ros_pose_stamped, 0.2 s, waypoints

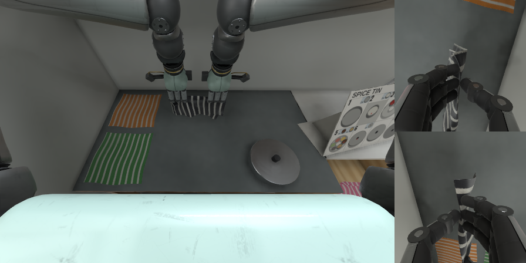R 530 -71 993, 25 1 -97, -97 -1 -25, 0, tips 0 -9 144, 23 10 147, 0 8 145, -23 10 147. L 534 72 990, 23 1 -97, 97 1 23, 0, tips 0 9 145, 23 -10 147, 0 -8 145, -23 -10 147. Base. Head 0 58. Camera 124 0 1373, 53 0 -85, 0 -100 0
right_pose: {position: {x: 0.5299, y: -0.0711, z: 0.9926}, orientation: {x: -0.706, y: 0.697, z: -0.087, w: 0.089}}
right_gripper: {position: 0.0000}
right_thumb: {thumb_x: 0.0000, thumb_y: -0.0088, thumb_z: 0.1444}
right_index: {index_x: 0.0230, index_y: 0.0103, index_z: 0.1465}
right_middle: {middle_x: 0.0000, middle_y: 0.0082, middle_z: 0.1451}
right_ring: {ring_x: -0.0230, ring_y: 0.0098, ring_z: 0.1467}
left_pose: {position: {x: 0.5343, y: 0.0722, z: 0.9900}, orientation: {x: 0.699, y: 0.706, z: 0.084, w: 0.079}}
left_gripper: {position: 0.0000}
left_thumb: {thumb_x: 0.0000, thumb_y: 0.0091, thumb_z: 0.1448}
left_index: {index_x: 0.0230, index_y: -0.0096, index_z: 0.1469}
left_middle: {middle_x: 0.0000, middle_y: -0.0080, middle_z: 0.1454}
left_ring: {ring_x: -0.0230, ring_y: -0.0096, ring_z: 0.1469}
base: {forward: 0.0000, left: 0.0000, turn_left: 0.000}
head: {pan: 0.000, tilt: 1.012}

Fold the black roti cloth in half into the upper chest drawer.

right_pose: {position: {x: 0.5139, y: -0.0831, z: 1.0026}, orientation: {x: -0.705, y: 0.696, z: -0.094, w: 0.097}}
right_thumb: {thumb_x: 0.0000, thumb_y: -0.0049, thumb_z: 0.1429}
right_index: {index_x: 0.0230, index_y: 0.0100, index_z: 0.1464}
right_middle: {middle_x: 0.0000, middle_y: 0.0021, middle_z: 0.1428}
right_ring: {ring_x: -0.0230, ring_y: 0.0095, ring_z: 0.1466}
left_pose: {position: {x: 0.5163, y: 0.0602, z: 1.0000}, orientation: {x: 0.697, y: 0.706, z: 0.091, w: 0.086}}
left_thumb: {thumb_x: 0.0000, thumb_y: 0.0059, thumb_z: 0.1436}
left_index: {index_x: 0.0230, index_y: -0.0092, index_z: 0.1460}
left_middle: {middle_x: 0.0000, middle_y: -0.0024, middle_z: 0.1431}
left_ring: {ring_x: -0.0230, ring_y: -0.0095, ring_z: 0.1469}
base: {forward: 0.0003, left: 0.0004, turn_left: 0.000}
head: {pan: 0.002, tilt: 1.012}
